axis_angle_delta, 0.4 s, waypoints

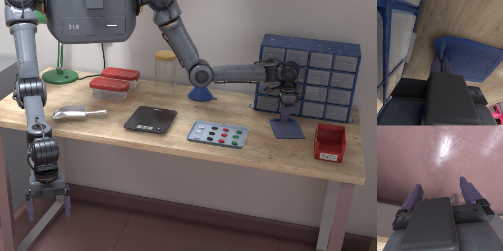R 613 -214 777, 0 0 -100, 0 -100 0, 94. L 168 760 796, -1 0 -100, 98 -22 -1, 6. Base. Camera 2020 -244 1749, -86 27 -44, 28 96 5

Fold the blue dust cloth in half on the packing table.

right position: -0.1 -0.1 0.0
left position: 3.3 -0.9 4.8; rotation: 0.20 0.98 -0.01 11.6; gripper: 0.7
base: 0.0 0.0 0.0
